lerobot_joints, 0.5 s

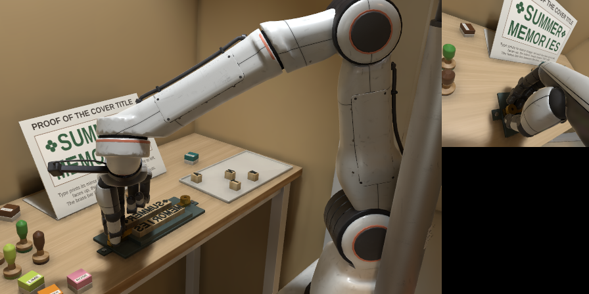R joints -44 4 120 -62 68 84, 485 237 38, -1 0 -100, 82 -57 -1, 20, tips 21 45 177, 34 87 178, 9 87 177, -14 57 93, -31 55 84. Torso joints 372. Base. Camera -209 731 571, 60 -71 -37, -75 -66 5
{"j1.pos": -43.9, "j2.pos": 3.5, "j3.pos": 119.6, "j4.pos": -62.0, "j5.pos": 67.8, "j6.pos": 84.4, "grip.pos": 15, "thumb_x.pos": 21.3, "thumb_y.pos": 45.2, "thumb_z.pos": 177.0, "index_x.pos": 34.1, "index_y.pos": 86.7, "index_z.pos": 178.3, "middle_x.pos": 8.5, "middle_y.pos": 87.0, "middle_z.pos": 177.3, "ring_x.pos": -13.9, "ring_y.pos": 57.2, "ring_z.pos": 93.4, "little_x.pos": -30.6, "little_y.pos": 55.1, "little_z.pos": 84.3, "t1.pos": 371.9, "forward.pos": 0.0, "left.pos": 0.0, "turn_left.pos": 0.0}

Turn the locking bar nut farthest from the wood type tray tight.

{"j1.pos": -44.4, "j2.pos": 4.6, "j3.pos": 118.7, "j4.pos": -62.5, "j5.pos": 70.5, "j6.pos": 87.8, "grip.pos": 1, "thumb_x.pos": 22.4, "thumb_y.pos": 57.8, "thumb_z.pos": 172.9, "index_x.pos": 33.2, "index_y.pos": 82.1, "index_z.pos": 176.5, "middle_x.pos": 8.6, "middle_y.pos": 83.3, "middle_z.pos": 175.7, "ring_x.pos": -13.9, "ring_y.pos": 57.2, "ring_z.pos": 89.5, "little_x.pos": -29.5, "little_y.pos": 56.1, "little_z.pos": 80.5, "t1.pos": 371.8, "forward.pos": 0.0, "left.pos": 0.1, "turn_left.pos": 0.0}
